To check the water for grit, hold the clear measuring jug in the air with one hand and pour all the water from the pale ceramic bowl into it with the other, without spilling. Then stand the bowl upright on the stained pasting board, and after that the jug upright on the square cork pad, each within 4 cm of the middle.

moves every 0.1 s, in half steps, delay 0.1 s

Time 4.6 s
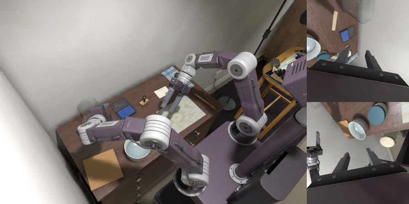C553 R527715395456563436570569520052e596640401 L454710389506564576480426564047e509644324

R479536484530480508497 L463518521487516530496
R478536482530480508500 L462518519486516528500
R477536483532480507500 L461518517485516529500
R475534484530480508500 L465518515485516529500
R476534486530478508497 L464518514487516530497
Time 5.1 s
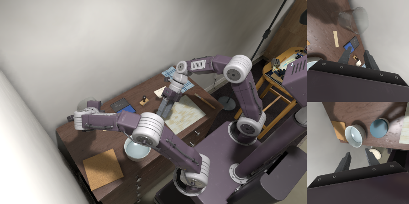C553 R520726391463576447558564551049e591641397 L443715394499575566510434575043e503650330

R478534485530478508500 L465518511487518530500
R478534485530480508500 L465518511486518528500
R478534485530480508500 L466520510486516528500
R478532485529478507500 L465520508486516528500
R477532488530478508500 L466518505487516530500
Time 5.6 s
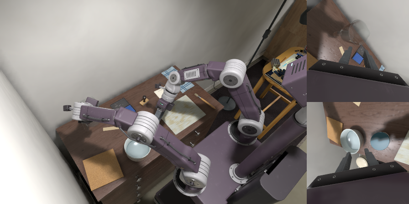C553 R513735387466586462541549577046e585643391 L433721397489581557538450578040e500655335

R477532488530480508500 L468520504485516531500
R479530487530480508500 L471520502485516529500
R480528489530480508500 L471520502486518528500
R479528491530478508500 L472518500486518528500
R478526489530478508500 L474520499486516528500
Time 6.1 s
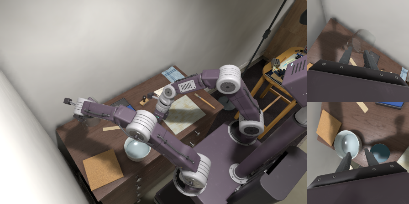C553 R506744384465592480520528594046e580645385 L424727397476584549561474575040e498659339

R481522490527482508500 L478518498488514527500
R486518492522484506500 L483514498489512522500
R493512495516488505500 L489508497493508516500
R495508498509494504500 L494504497494506510500
R499502498504498502500 L499500498
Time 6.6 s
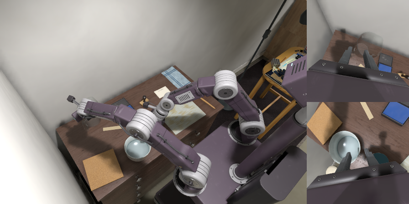C553 R502749382463592492507511599046e577647380 L419731397467583544572492569040e499659340

L503498501499500503500
hold
R503498501
hold
hold
R504498500 L503496498
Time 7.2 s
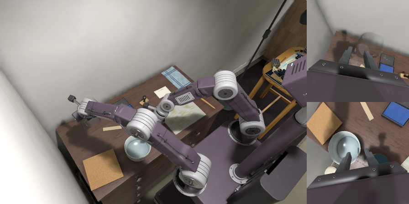C553 R502749382462592492507511599046e577647380 L419731397466583544572493569040e499659340

L506496499
hold
hold
R503498501
hold
R499500503 L501502502
